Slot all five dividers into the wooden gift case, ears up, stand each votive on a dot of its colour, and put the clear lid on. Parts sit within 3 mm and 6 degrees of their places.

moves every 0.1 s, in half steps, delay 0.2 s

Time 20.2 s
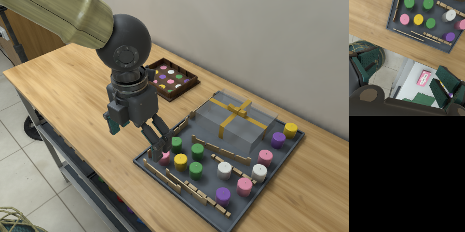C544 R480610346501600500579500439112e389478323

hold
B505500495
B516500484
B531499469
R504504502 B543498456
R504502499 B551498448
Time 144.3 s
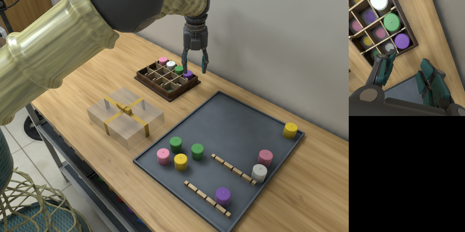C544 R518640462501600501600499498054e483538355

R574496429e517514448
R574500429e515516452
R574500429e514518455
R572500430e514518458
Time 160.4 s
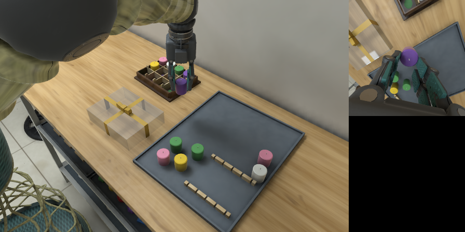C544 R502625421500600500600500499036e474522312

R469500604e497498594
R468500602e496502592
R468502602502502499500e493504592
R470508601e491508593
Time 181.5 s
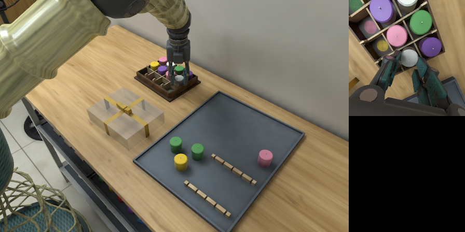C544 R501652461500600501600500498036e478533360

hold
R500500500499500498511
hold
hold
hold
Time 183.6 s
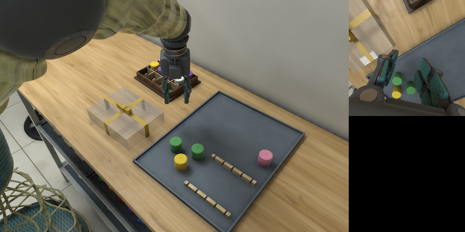C544 R499633410501600501600499500047e472520309

R495524405e488526412
R497536421e495528429
R498546440e500524453
R498544464
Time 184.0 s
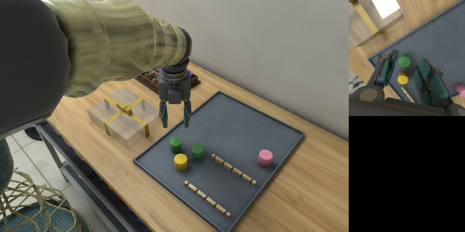C544 R498638389500600501600500501047e469523288

R497538482
R499522496
hold
R500500500
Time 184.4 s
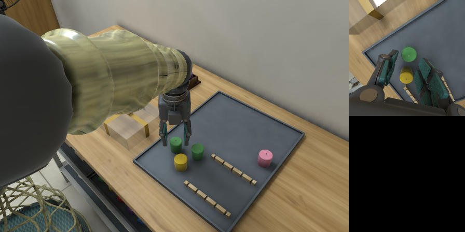C544 R498647382500600500600500501047e470528282

hold
R500502500
R500514500
R500526500
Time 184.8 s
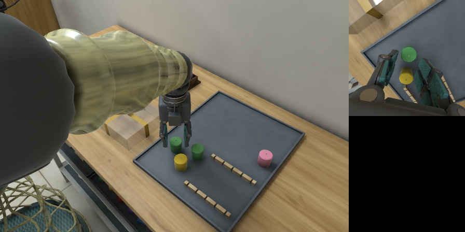C544 R499647382500600500600500501047e470528283

R500528500
R500520500
R497510500e505508496
hold
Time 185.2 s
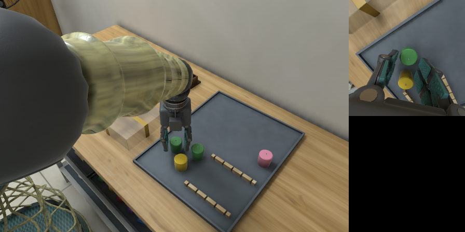C544 R499652382500600500600500501047e471529285

hold
R500500500500500500460
R500500500500500500460
R500498500500500500460
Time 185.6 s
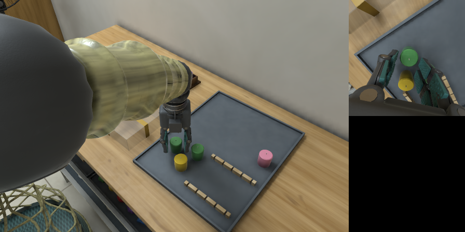C544 R499653382500600500600500501047e472530284

R498500501500500500490
R498500501500500500490
R498500501500500500490
hold
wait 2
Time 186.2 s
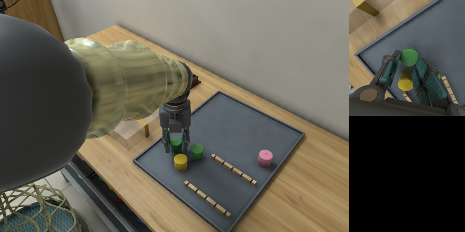C544 R499653382500600500600500501036e472530284

hold
R500474500
R500448503
R495422511e475478483
R492410523e475472493
R487414547e481464521
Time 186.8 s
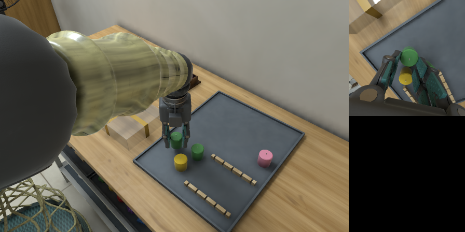C544 R498646382500600501600500501036e470528283

R479430570e491460551
R470452588500502500500e497462574
R469468600e502466588
R467482601e506474592
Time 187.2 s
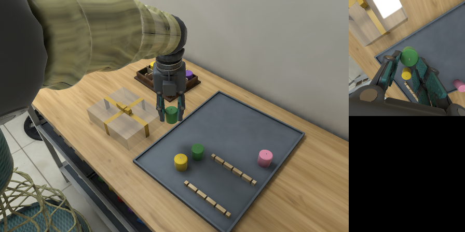C544 R495628394500600500600500501036e466520287

R468492602e508480596
R467498604e508486599
R467498604502502499500e502488598
R467500604e499492597
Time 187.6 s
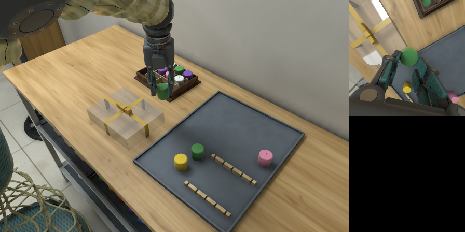C544 R488625416500600500600500500036e466514308

R467500604e499496597
R469500604
R469500604
R467504604503502500500e492508595
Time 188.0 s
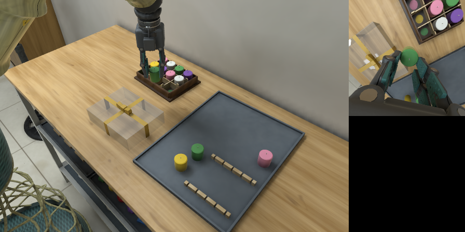C544 R480625438501600500600499499036e466512330

R467506604e493512592
R470516601e491516593
R471524596e490522591
R474536583e493526582
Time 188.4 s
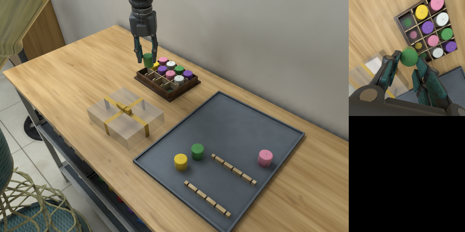C544 R473626461500600500600500498036e464513352

R482544563e497528567
R490548537e501524546
R496542518e504520526
R501524504
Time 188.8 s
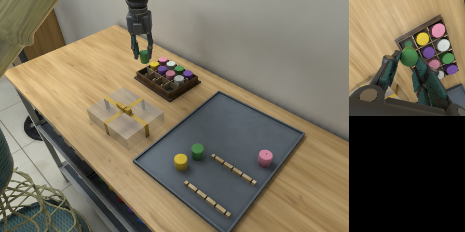C544 R467634478500600500600500498036e462518371

R502508499
hold
hold
R500512500
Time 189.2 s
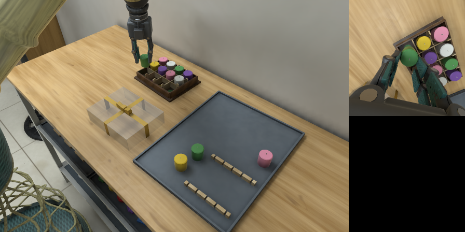C544 R467638479500600501600500498036e463521374

R499526498
R499536498
R500540500
R498540501
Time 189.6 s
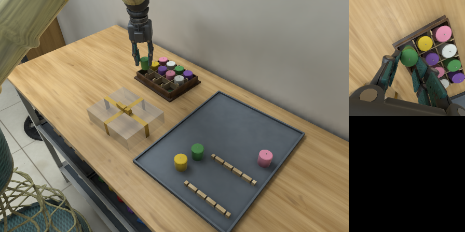C544 R467642479500600501600500498036e463522375

R498534501e508516511
R500526500e509514506
R502518499
R500508500
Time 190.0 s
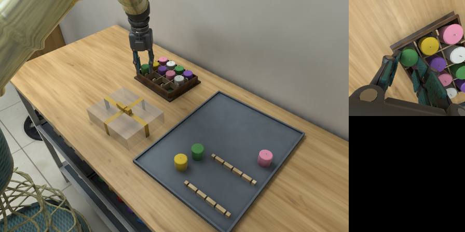C544 R467651479500600501600500498036e464525379

hold
hold
hold
R500500500500500500511
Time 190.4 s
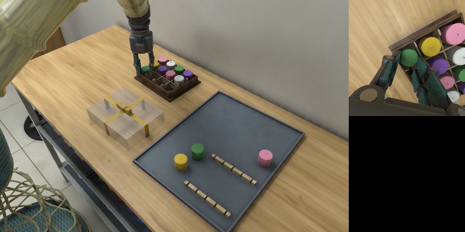C544 R467652479500600501600500498036e465527380

hold
hold
hold
R499486498
R500464497
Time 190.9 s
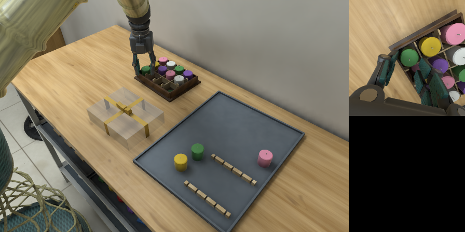C544 R467652479500600501600500498047e465527380

R512450486500500500507
R528448467
R545458447e518484433
R559470432e525490422
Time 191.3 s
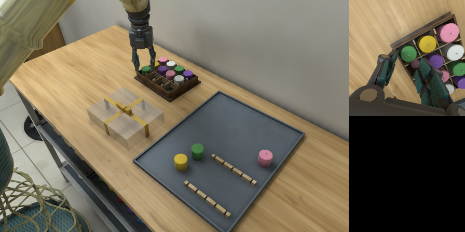C544 R468646478500600501600500498048e464523376

R567484422e525494420
R567490419e525498420
R567494419e525504422
R568498420e522506425
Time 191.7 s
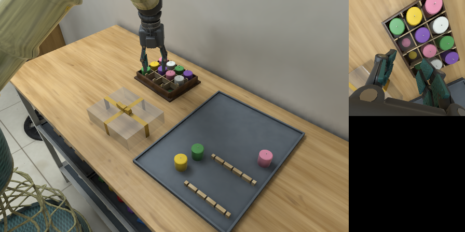C544 R480639463500600501600500498054e469521360

R568500420e519508427
R568500420e517510428
R568498420e515510429
R568500420e514512431
